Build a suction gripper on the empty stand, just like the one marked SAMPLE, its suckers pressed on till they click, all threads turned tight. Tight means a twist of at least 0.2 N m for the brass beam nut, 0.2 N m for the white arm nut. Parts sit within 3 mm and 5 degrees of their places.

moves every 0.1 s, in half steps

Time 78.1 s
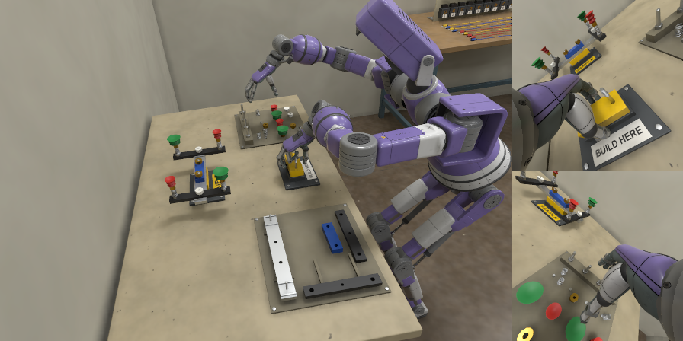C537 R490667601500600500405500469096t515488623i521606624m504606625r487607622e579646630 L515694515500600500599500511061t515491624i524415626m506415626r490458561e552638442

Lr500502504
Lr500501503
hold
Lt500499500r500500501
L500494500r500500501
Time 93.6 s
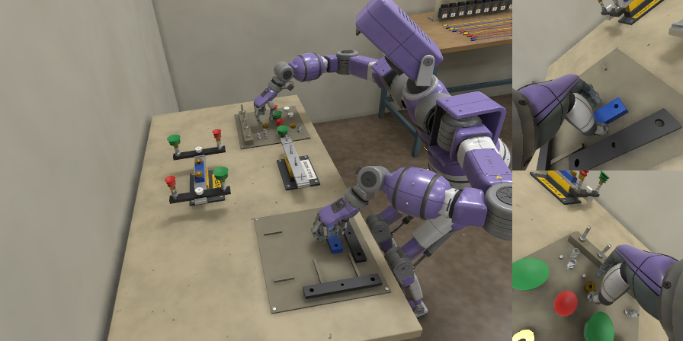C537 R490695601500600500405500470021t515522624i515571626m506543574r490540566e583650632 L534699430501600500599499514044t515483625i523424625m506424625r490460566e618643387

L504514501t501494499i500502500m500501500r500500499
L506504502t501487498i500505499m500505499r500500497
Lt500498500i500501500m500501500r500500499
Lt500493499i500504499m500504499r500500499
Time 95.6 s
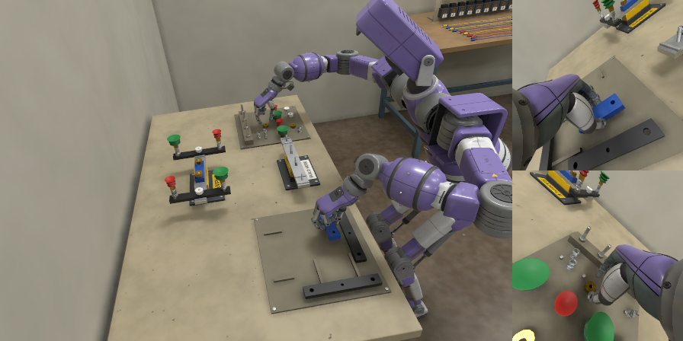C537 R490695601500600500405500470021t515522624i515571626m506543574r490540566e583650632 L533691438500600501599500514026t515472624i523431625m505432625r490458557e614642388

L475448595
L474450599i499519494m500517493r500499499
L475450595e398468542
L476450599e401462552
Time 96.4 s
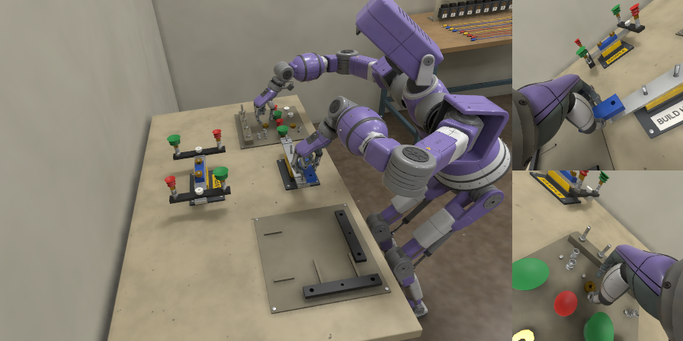C537 R490695601500600501405500470021t515522624i515571626m506543574r490540566e583650632 L522674482501600500599499514026t514472624i524431625m506431625r490457556e572629410

L473492609
L473494609t504466486i498518494m500517493
L473496609
L475500601e454494595
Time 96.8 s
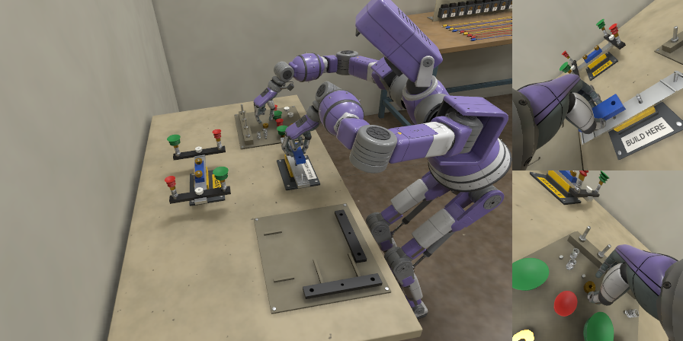C537 R490695601500600500405500470021t515522624i515571626m506543574r490540566e583651632 L517673506501600500599499513026t514472624i524432625m507431625r490457556e557627431

L481506578e470496572
L488512549e483504547
L494512523e492504525
Re500498500 Le500500506
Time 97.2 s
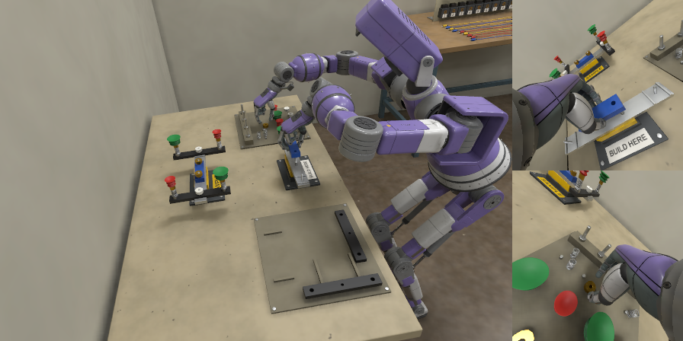C537 R490696601500600500405500470021t515522624i515571626m506543574r490540566e583651632 L514675515501600500599499514026t514472624i524432625m507431625r490457556e553627443

hold
L501498498
hold
hold
L500500500
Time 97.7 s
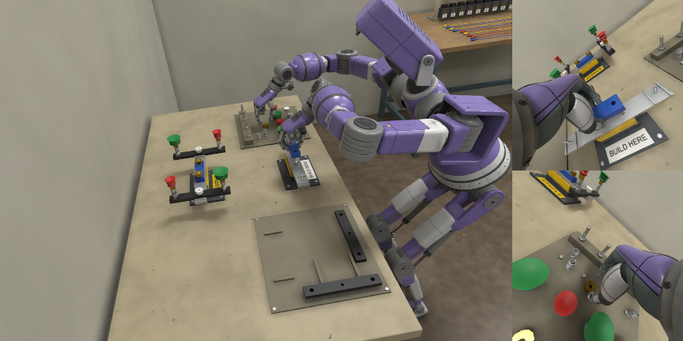C537 R490695601500600500405500470021t515522624i515571626m506543574r490540566e583650632 L514675515501600501599499513026t514472624i524432625m507431625r490457556e553627443

L500504500500498500500
L500508500500496500500t505467486i498517495m499516493
L500508500
L501510498
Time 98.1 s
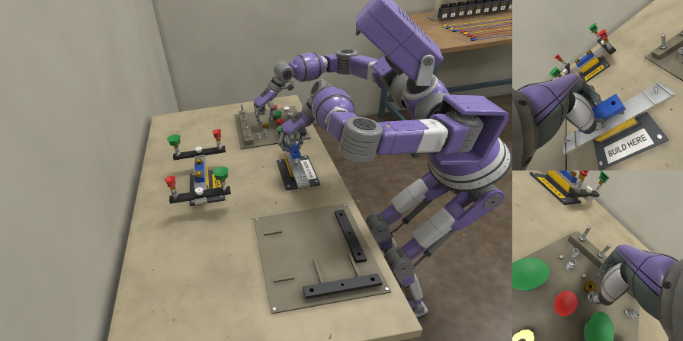C537 R490695601500600500405500470021t515522624i515571626m506543574r490540566e583650632 L514676515500600501599499515026t514472624i524432625m507431625r490457556e552628444

L503512499
L502512501
L499510502
L500510500
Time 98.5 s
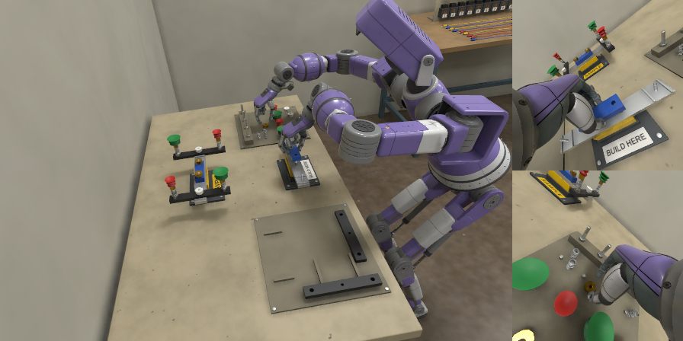C537 R490695601500600500405500470021t515522624i515571626m506543574r490540566e583650632 L515679515501600501599499515026t515472624i524432625m507431625r490457556e552629444

L500510500
L500510500
L500510500
L500510500
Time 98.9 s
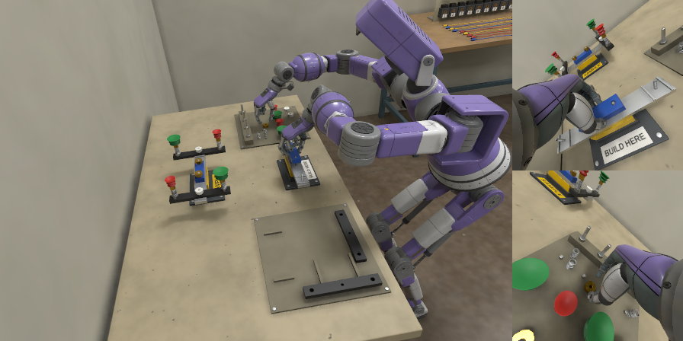C537 R490695601500600500405500470021t515522624i515571626m506543574r490540566e583650632 L515681515500600501599499515026t515472624i524432625m507431625r490457556e552631443

L500512500
L500512500
L500510500
L500510500
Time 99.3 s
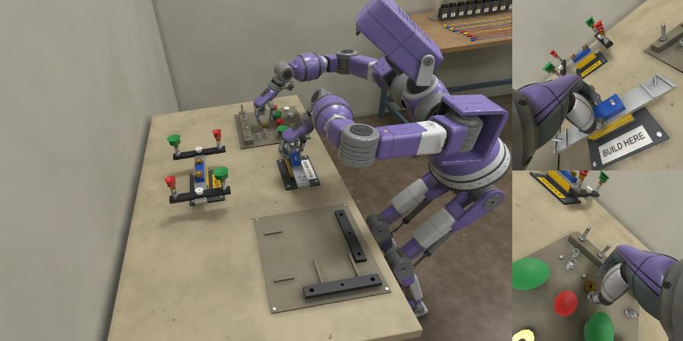C537 R490695601500600500405500470021t515522624i515571626m506543574r490540566e583650632 L514684515501600501599499515026t515472624i524432625m507431625r490457556e552632444

L502510501
L502508501
hold
Lt506467486
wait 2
L500502500t503482495i498509498m499509497
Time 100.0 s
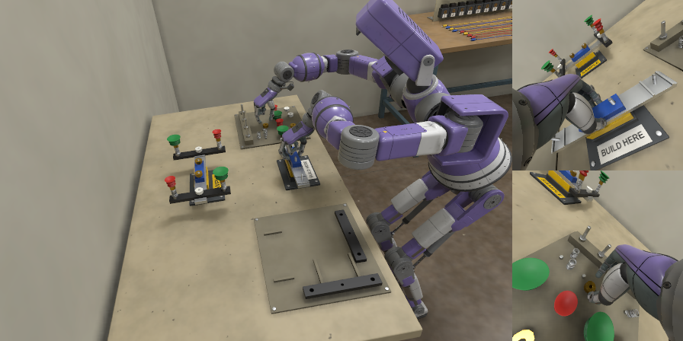C537 R490695601500600500405500470021t515522624i515571626m506543574r490540566e583650632 L515686515500600501599500515026t515472624i524431625m507431625r490457556e552633443

Lt499500500i499500500m500501500
Lt500501500i500499500m500499500
Lt500501500i501498500m500499500
Lt500501500i501498500m500498500
Lt500502500i500498500m500498500
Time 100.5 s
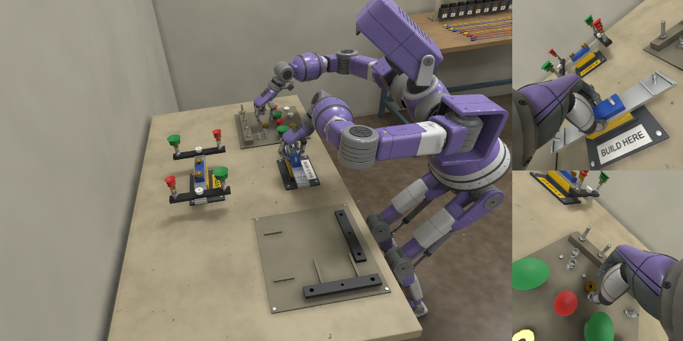C537 R490695601500600500405500470021t515522624i515571626m506543574r490540566e583650632 L515686515501600501599499515031t515475624i524429625m507429625r490457556e552633443

Lt500510500i500493500m500492500r500501504
Lt500509500i499494500r500503506
Lt501506500i500497500m499496500r500503507
Lm499501500r500501506
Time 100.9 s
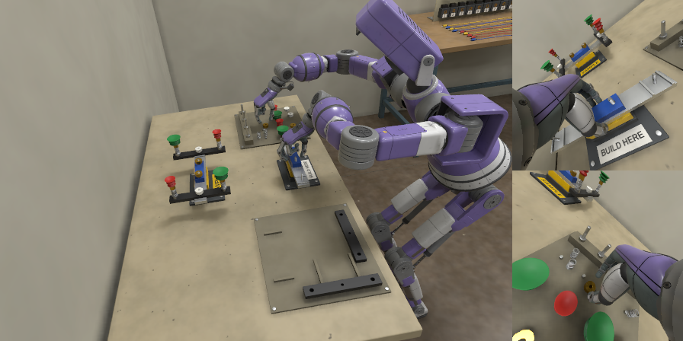C537 R490695601500600500405500470021t515522624i515571626m506543574r490540566e583650632 L515686515501600501599499515046t515483624i524423625m507422625r490460561e552633443

Li500501500r500500504
Lr500500503
hold
Lr500500501
hold
R500508500
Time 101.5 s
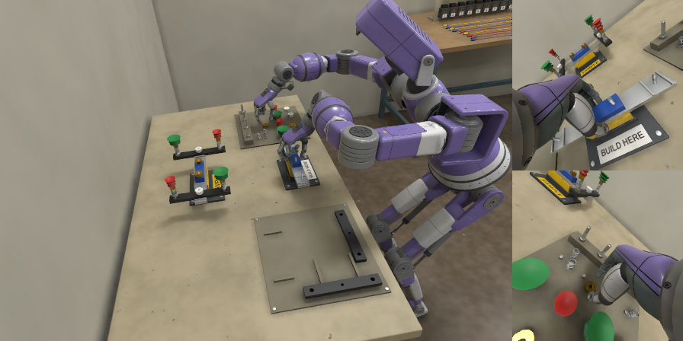C537 R490695601500600500405500470021t515522624i515571626m506543574r490540566e583650632 L515686515501600501599499515044t515483624i524424625m506424625r490460566e552633443

R501522498498498499500
R501530498
R500528500
R500518500
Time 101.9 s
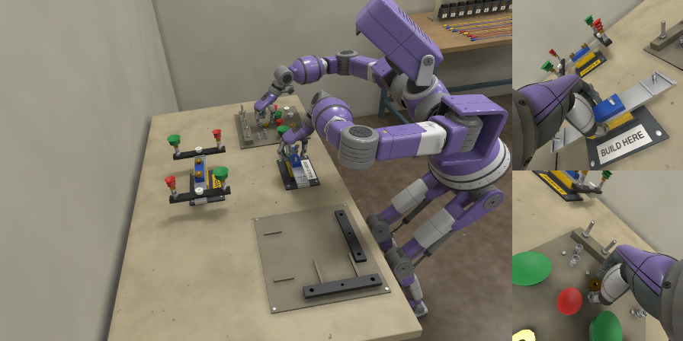C537 R490701601500600500405500469021t515522624i515571626m506543574r490540566e583651632 L515686515500600501599499515044t515483624i524424625m506424625r490460566e552633443

hold
hold
Rt500504500i500496500
Rt500506500i500494500
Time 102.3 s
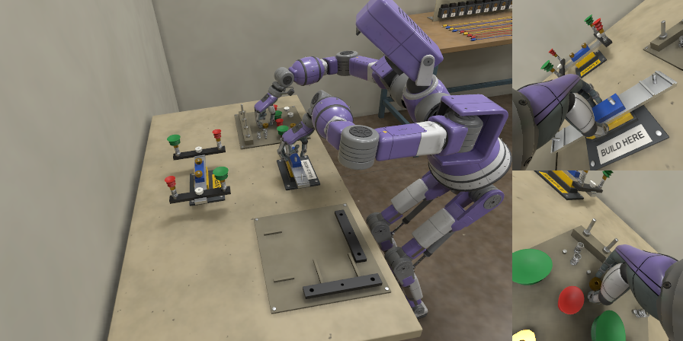C537 R490701601500600499405500469019t515523624i515570626m506543574r490540566e583651632 L515686515500600501599499515044t515483624i524424625m506424625r490460566e552633443

Ri500494500
Rt500505500i500493500
Rt500504500i501493500
Rt500505500i501493500
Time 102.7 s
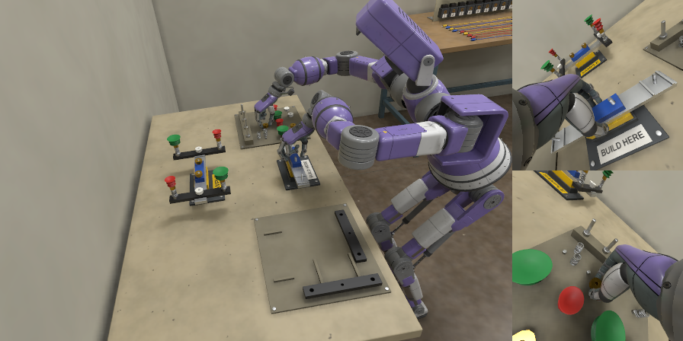C537 R490701601500600499405500469011t515528625i515565626m506543574r490540566e583651632 L515686515500600501599499515044t515483624i524424625m506424625r490460566e552633443

Rt500504499i501494498
Rt501510497i502489496m500500498r500500498
Rt502517494i503483493m500500497r500500497
Rt502518494
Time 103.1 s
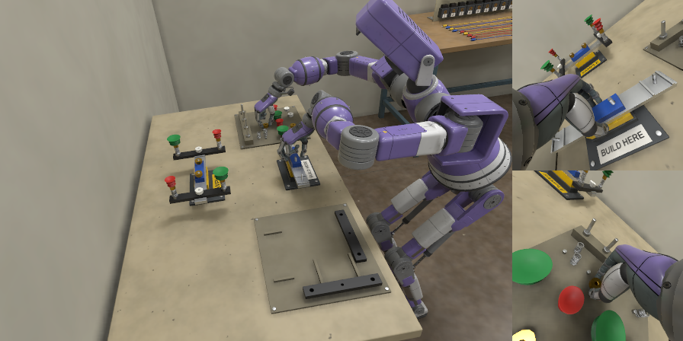C537 R490702601500600500405500469010t515529624i516563625m506544572r490540564e583651632 L515686515501600501599499515044t515483624i524424625m506424625r490460566e552633443

Rt502518494i502483494m500500497r500500497
Rm500500497r500500497
Rt502517495m500500497
Rm500500497r500500497
hold
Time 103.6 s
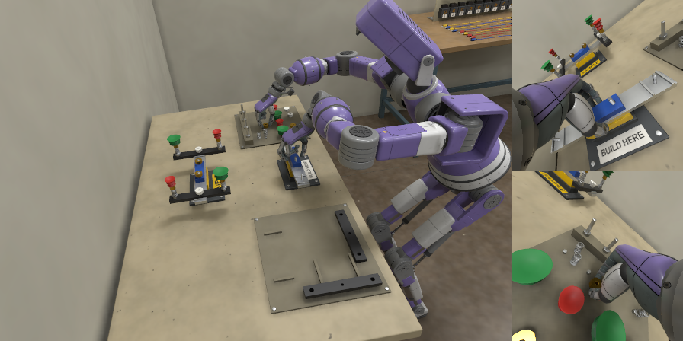C537 R490702601500600500405500469010t515529624i515563625m506544568r490540560e583651632 L515686515500600501599499515044t515483624i524424625m506424625r490460566e552633443

R500496500i503483495m500500497r500501497 L500498500
R501476496 L500480500
R504454489500498500500m500500497r500501498 L501460496e504472495
R512442462500494500500 L511448474t500495500i500502500m500502500r500500499
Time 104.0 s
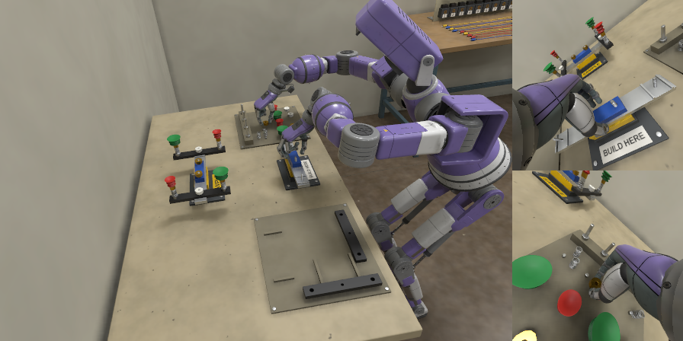C537 R490697600500600500405500469010t515529624i516563626m506544565r490541557e583651632 L515682515500600501599499515044t515483624i524424625m506424625r490460566e552631443

R519438435500490500500 L519448449t500498500i500501500m500501500r500499500
R526450414500486500500m500501498r500501499 L528468427t500495500i500503500m500502500r500500499
R529466406501484498500 L534490410t500501500i500499500m500499500r500500501
R528472402501484498500e473500487 L538502403i500499500e552502405
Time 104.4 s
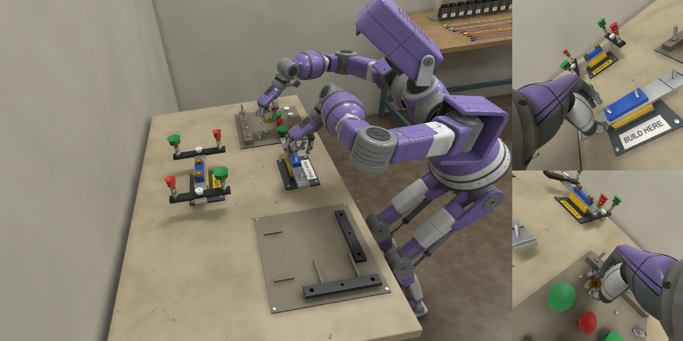C537 R495686583500600500408500460010t515529624i516563626m507545563r490542556e580650631 L520674500500600501599500515039t515479624i524426625m506426625r490460565e559628428

R528470402500484500500 L538508403498502499500i500499500e560506408
R530470402500484500500e464508480 L538512403e567510410
R530474401498484499500e456514473 L538516403e577516412
R530476402498484499500 L537522405e582524422
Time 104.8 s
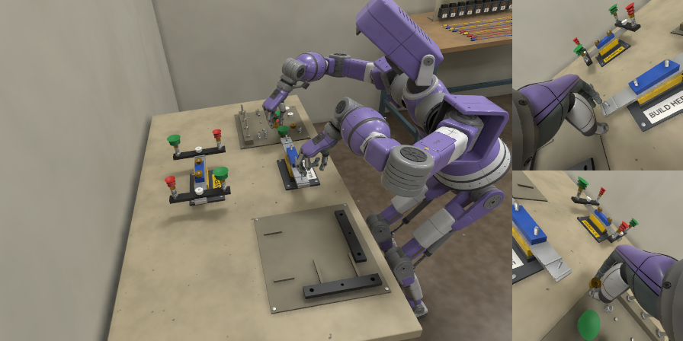C537 R502680562500600500414500449010t515529624i516563626m507545562r490542556e572651626 L529677479500600500599500514042t515481624i524425625m506424625r490460566e573630409

R530472402500484500500 L537524407e591526427
R530480402500484500500 L537528407e600526434
R530486401500482500500 L537528407500502500500e612526440
R530490402499484497500 L536528409e617522450
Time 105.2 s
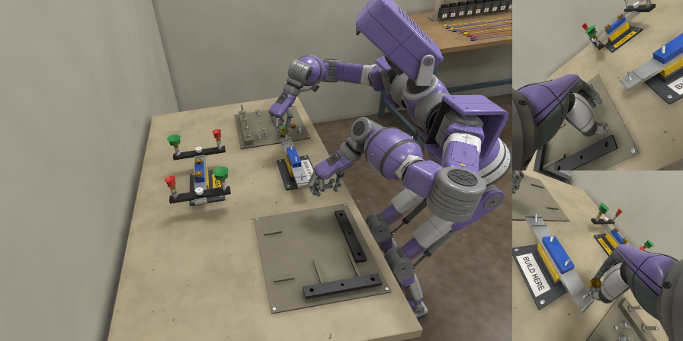C537 R508675540500600500421500439010t515529624i516563626m507545562r490542556e561653617 L536683458500600500599500514042t515481624i524425625m506424625r490460566e596636393

R528492408499486497500 L536530409
R520502431500488500500 L536530409
R514510458500492500500 L536530409
R506510481 L536528409
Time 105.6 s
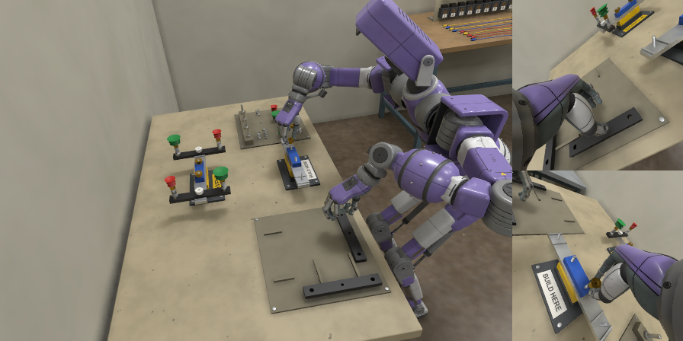C537 R513676525501600500427501432010t515529624i516563626m507545562r490542556e553654608 L544689438500600500599500513042t515481624i524425625m506424625r490460566e622641387

R502504494 L532526416500502500500
L522528438
L514528464
L506518483
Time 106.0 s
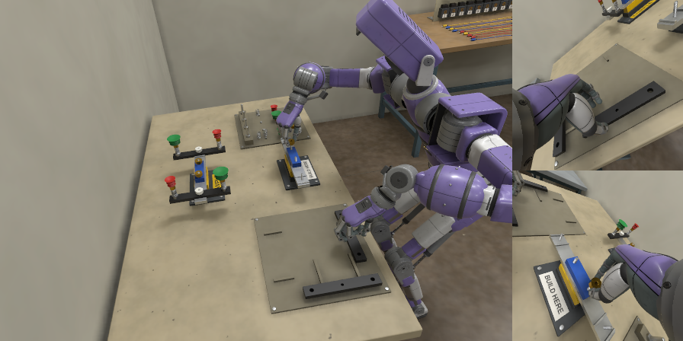C537 R513676524501600500427500432010t515529624i516563626m507545562r490542556e552655607 L549695424500600500599500512042t515481624i524425625m506424625r490460566e639642388

L501506496
hold
hold
hold
R499502502499500502500
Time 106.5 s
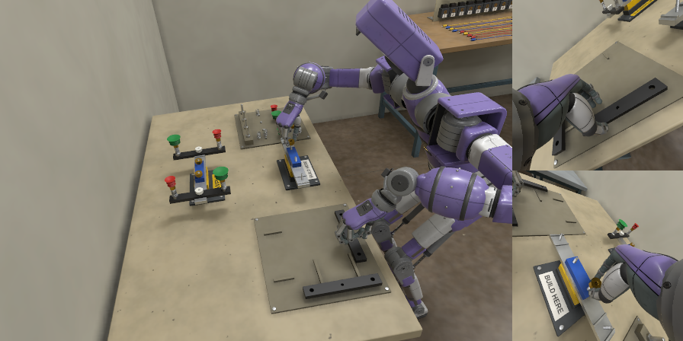C537 R513676524501600500427500432010t515529624i516563626m507545562r490542556e552655607 L549696424500600500599500512042t515481624i524425625m506424625r490460566e639642388

R499504502
R500508500
R500510500502500501500
R500510500
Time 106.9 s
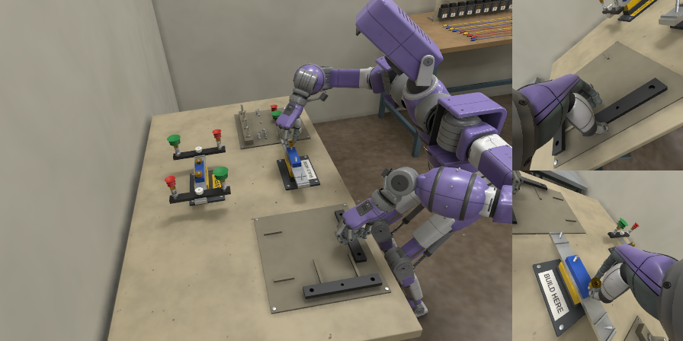C537 R513678524500600500427500432010t515529624i516563626m507545562r490542556e553656608 L549696424500600500599500512042t515481624i524425625m506424625r490460566e639642388

R500510500
R500512500
R500512500
R500512500t503518495r500501500
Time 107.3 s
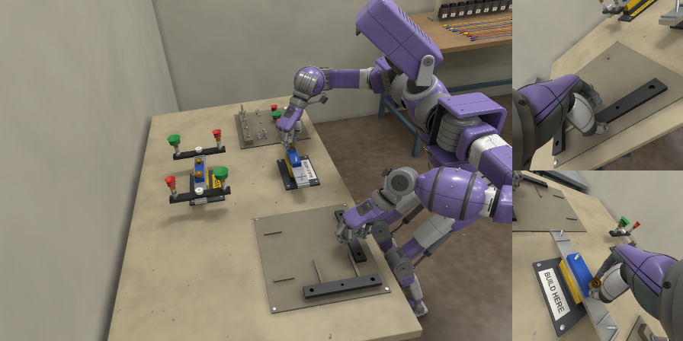C537 R513681524500600500427500432010t515529624i516563626m507545562r490542556e553657608 L549696424500600500599500512042t515481624i524425625m506424625r490460566e639642388

R500508500
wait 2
Rt502512497i501488497
Rt500504499i500496499
Rt500499500i500501500
Rt500499500i500501500
Rt500498500i500502500
